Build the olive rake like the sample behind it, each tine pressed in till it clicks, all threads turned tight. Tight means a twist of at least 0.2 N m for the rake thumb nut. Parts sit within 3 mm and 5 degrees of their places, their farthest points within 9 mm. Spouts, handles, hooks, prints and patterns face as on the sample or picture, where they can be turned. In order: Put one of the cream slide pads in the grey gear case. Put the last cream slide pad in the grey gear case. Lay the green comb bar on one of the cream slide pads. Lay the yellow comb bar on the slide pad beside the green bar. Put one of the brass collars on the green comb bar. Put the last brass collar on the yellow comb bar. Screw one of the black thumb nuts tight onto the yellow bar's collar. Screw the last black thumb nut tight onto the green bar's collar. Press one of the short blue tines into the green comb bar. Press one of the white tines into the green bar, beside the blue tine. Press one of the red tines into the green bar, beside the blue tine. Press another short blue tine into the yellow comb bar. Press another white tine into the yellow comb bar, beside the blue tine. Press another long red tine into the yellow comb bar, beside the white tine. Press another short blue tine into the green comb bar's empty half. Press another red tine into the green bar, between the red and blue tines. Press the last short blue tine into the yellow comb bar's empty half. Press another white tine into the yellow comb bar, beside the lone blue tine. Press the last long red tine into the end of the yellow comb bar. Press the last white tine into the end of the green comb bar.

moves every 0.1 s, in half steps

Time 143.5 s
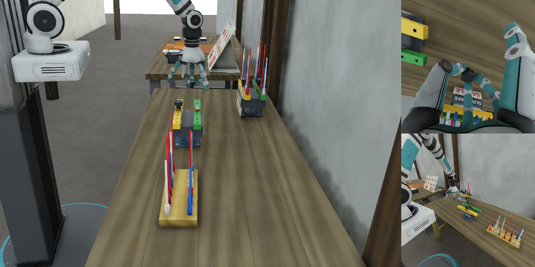C526 R491605591500600500554500584024t500480647i595469642m511516648r488517647l404469641e423470565

R502488460500464500500
R502488460500464500500
R502488462500464500500
R502488460500464500500
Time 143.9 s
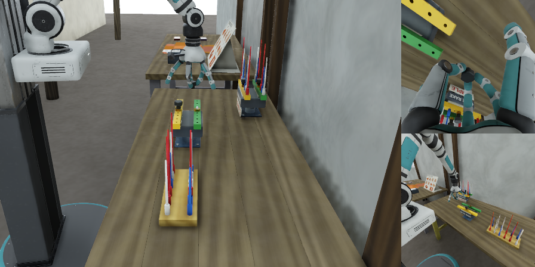C526 R492602583500600500528500596024t500480647i595469642m511516648r488517647l404469641e422469561

R502490460500464500500
R504490459500464500500
R504488459500464500500
R504488459500466500500
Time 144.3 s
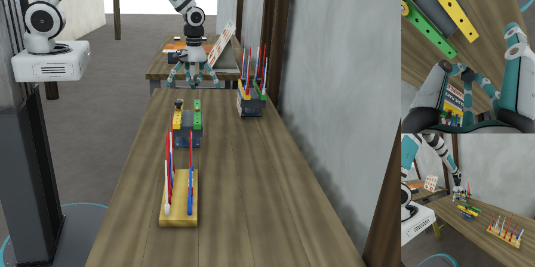C526 R493601575500600500504500600024t500480647i595469642m511516648r488517647l404469641e421467557

R502490460500466498500
R502490460498464498500
R502490460498464500500
R502490460500464500500
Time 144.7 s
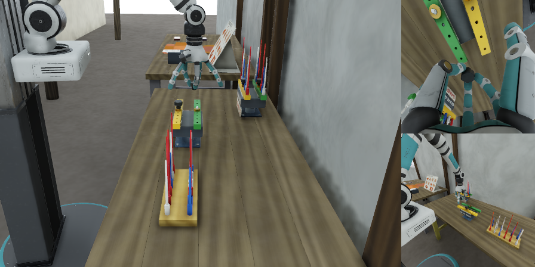C526 R494599567500600500477500597024t500480647i595469642m511516648r488517647l404469641e421466554

R504492459500464500500
R504492459500464500500
R502492460500464500500
R502492460500464500500m498494497l501500501
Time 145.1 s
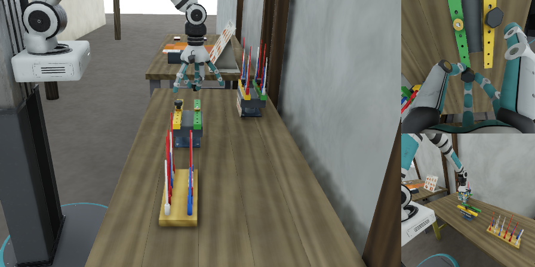C526 R495597557500600500448500586024t500480647i595469642m511516648r488517647l404469641e420466550

R502494460500464500500
R504494459500464500500
R504494459500464500500
R502496460500464500500
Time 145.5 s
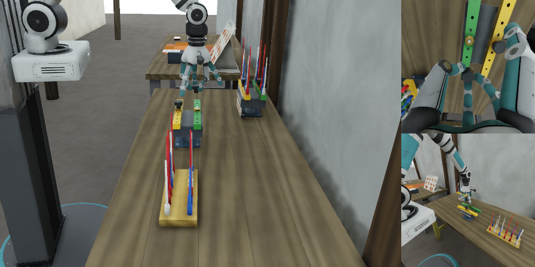C526 R496596548500600500427500568024t500479647i595469642m512516647r488517647l404469642e420466547

R502498460500464500500
R504500459500466500500
R504502461500466500500
R502508464498464498500
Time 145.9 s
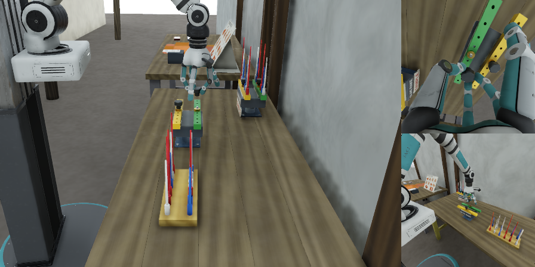C526 R498596540499600500411499546024t500479647i595469642m512516647r488517647l404469642e421466543

R501516468498466498500
R500524478500474500500
R499528490500484500500
R500518498
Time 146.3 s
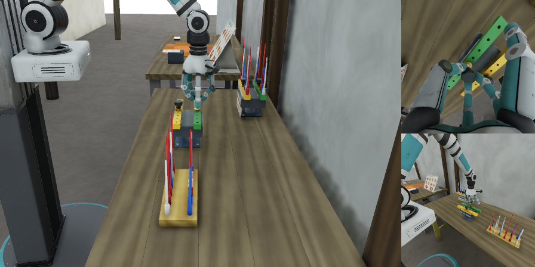C526 R498601535500600500404500528024t500479647i595469642m512516647r488517647l404469642e424469541

R498504500
hold
hold
R496502500
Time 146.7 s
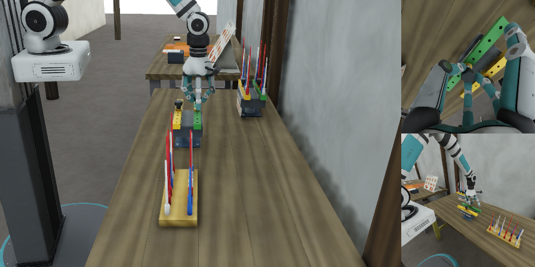C526 R498602535500600500404500527024t500479647i595469642m512516647r488517647l404469642e425469541

R496506500m496495498
R496508498
R498508498
R498508498
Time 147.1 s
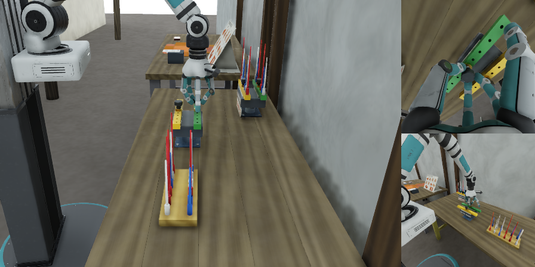C526 R498604535500600500404500527024t500480647i595469642m511516648r488517647l404469642e425469541

R498508500
hold
hold
hold
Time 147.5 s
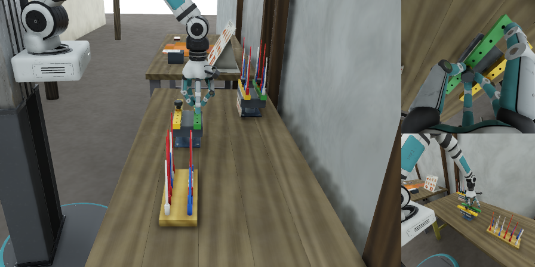C526 R498605535500600500404500527024t500479647i595469642m511516648r488516647l404469642e426470541

R498498498502530500500t500507497m497495497r502496498
R498498498502562500500i499500501
R498498500500584500500
R498498500500596500500t500507496
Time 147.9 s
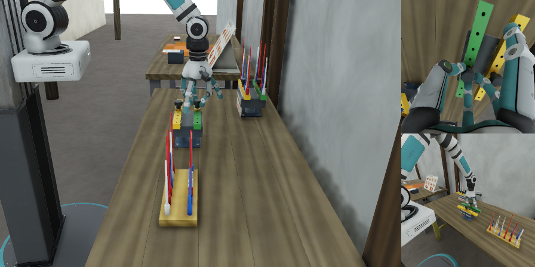C526 R498605535500600500428500570024t500479647i595469642m512515648r488517647l404469642e426470541

R498498498500602500500
R498498498500604500500
R500498498500604500500
R500498498500604500500
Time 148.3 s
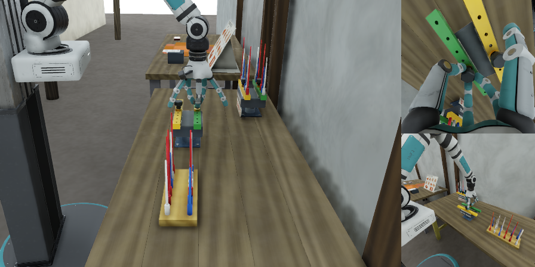C526 R498605535500600500499500600024t500480647i595469643m512516648r488517647l404469642e426470541

R500498498500604500500
R498498498500602500500i499501500m496494497r501494498l501501500
R498496498500602500500
R498496498500604500500
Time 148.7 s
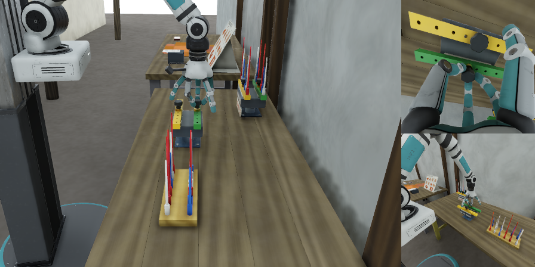C526 R498605535500600500570500572024t500480647i593470643m512516648r488517647l406470642e426470541

R500498498500604500500t500506497l501500501
R498498498500604500500
R498496498500604500500
R498496498500604500500
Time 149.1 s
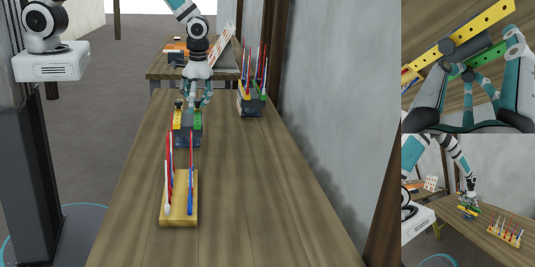C526 R498605535500600500599500511024t500480647i593470643m512515648r488517647l406470643e426470541

R498496498500604500500m495495496r501494497
R498496498500604500500
R498496498500604500500
R498496498500602500500
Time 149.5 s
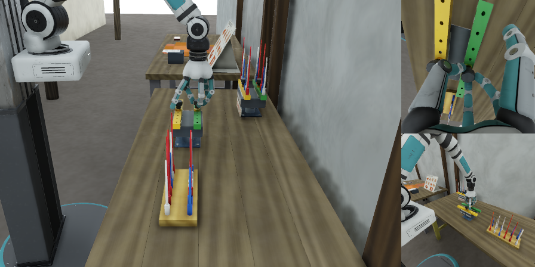C526 R498605535500600500578500437024t500480647i593470643m512515647r488517646l407470643e426470541

R498496498500602500500
R498496498500604500500
R498496498500604500500
R498496498500604500500
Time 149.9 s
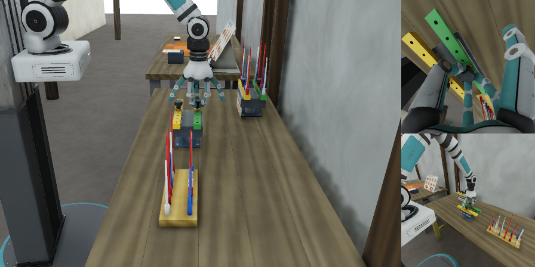C526 R498605535500600500501500400024t500479647i593470643m512515647r488517646l407470643e426470541

R498494498500604500500m494496498l500500499
R498494500500604500500
R498496500500604498500
R498496500500604498500
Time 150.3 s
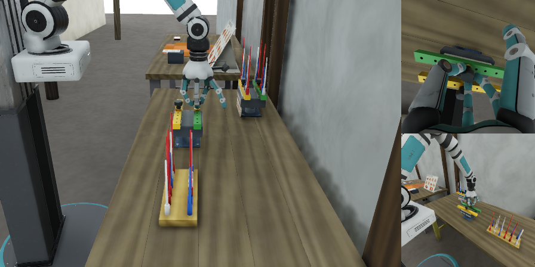C526 R498605535500600500429500429024t500479647i593470643m511516648r488517647l407470643e426470541

R498494500500602500500
R498496500500594500500
R498496500500580500500
R498494500500552500500
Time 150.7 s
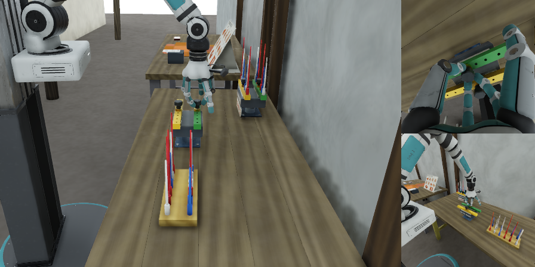C526 R498605535500600500401500487024t500480647i593470643m511516648r488517647l407470643e426470541

Rm496495496
hold
R500496500500500500500
hold
Rt500506498m496495497
R498494500500498500500t500502499m498498499r501498499
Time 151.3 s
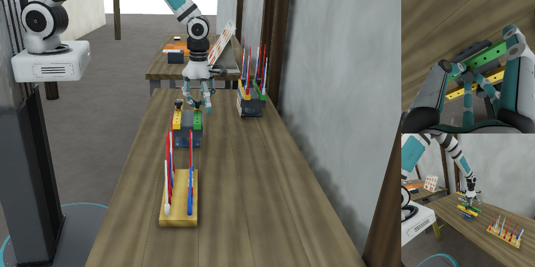C526 R498605535499600500400499491024t500480647i593470643m511516647r488517647l407470643e426470541

R498494500500492500500t500499500m500500501r499500500
R498496500500472500500m500501500
R498496500500448500500t500499500r499501500
R498498500502424500500m501500499
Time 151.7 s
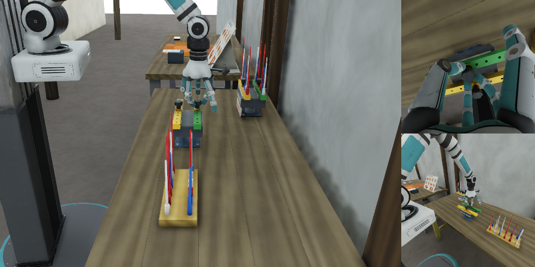C526 R498605535499600500407499463028t500478647i593470643m511519648r487517647l407470643e426470541

R498498498502408500500t500498500m502500499r499502500
R500500498500400500500t500497500m503502499r498503500
R498500498500398500500i505498498r499502500l495499498
R498498500500398500500i512496493l488496493
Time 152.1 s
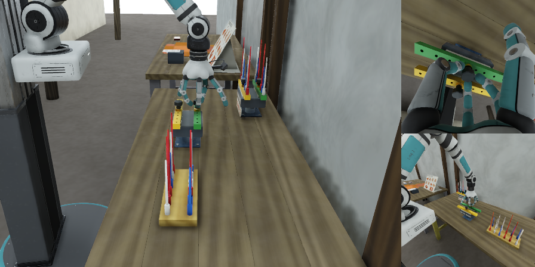C526 R498605535499600500458500409033t500475647i597469641m514520647r485520647l403469641e426470541

R498498498500398500500i514495491l486495491
R498498498500396500500i511496491l488496491
R498498498502396500500i508497493l492498493
R498498500502398500500l496499496
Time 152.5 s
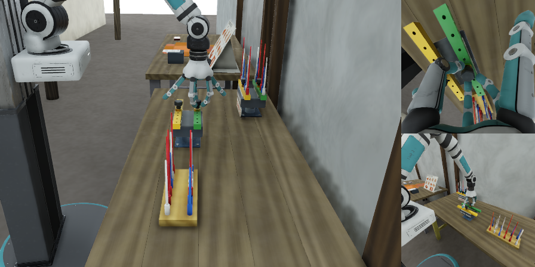C526 R498605535500600500535500406034t500475647i608465633m515520647r485520647l391465633e426470541

R498498500500398500500l496499496
R498498500500398500500l498499498
R498498498500398500500i504499496
R498498498500398500500
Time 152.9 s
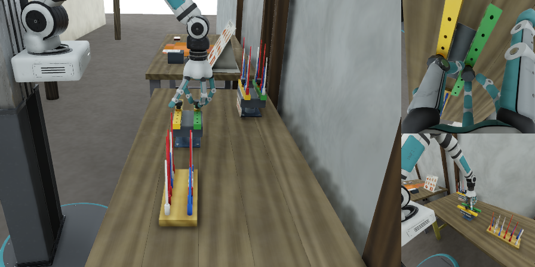C526 R498605535500600500586500449034t500475647i610464632m515521647r485520647l392465633e426470541

R498498498500398500500l496499496
R498500500500398500500
R500500500500398500500
R498498498500396500500
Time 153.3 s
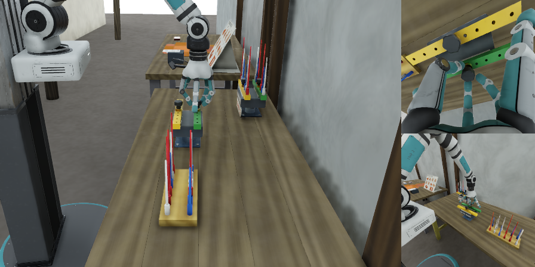C526 R498605535500600500594500534034t500475647i610464632m515521647r485520647l391465633e426470541

R498498498500396500500
R498498498500398500500
R498498500500398500500
R498498500500398500500
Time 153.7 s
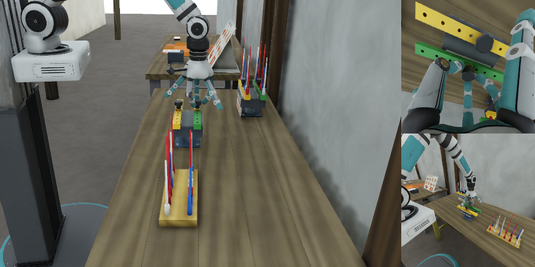C526 R498605535500600500543500590034t500475647i610464632m515521647r485520647l391465633e426470541

R498498500500398500500
R500498498500398500500
R500498498500398500500
R498498498500398500500
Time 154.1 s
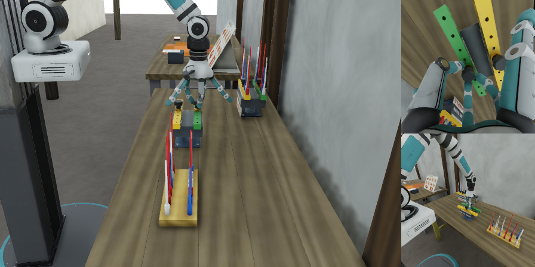C526 R498605535500600500476500597034t500475647i610464632m515521647r485520647l391465633e426470541

R498498500500398500500
R498498500500398500500
R498498498500404500500
R498498498500416500500
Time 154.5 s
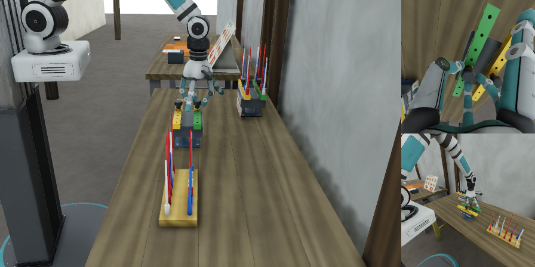C526 R498605535500600500412500547034t500475647i610464632m515521647r485520647l391465633e426470541

R498498498502440500500
R498500500502472500500
R498500500500492500500
hold
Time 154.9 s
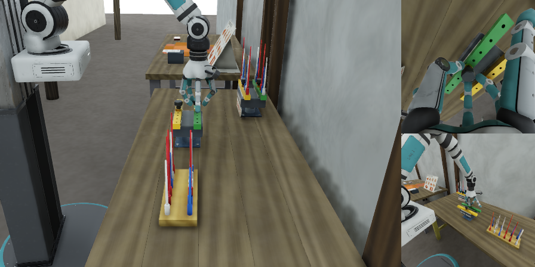C526 R498605535499600500404499528034t500475647i610464632m515521647r485520647l391465633e426470541

R500498498
Rt500504500i503499497m498497500r502497500l496498496
R498498498500496500500t500506500m497495500r503496500
R498498500500494498500t500506500m497495500r503496500
R498498500t500506500m496495500r504495500
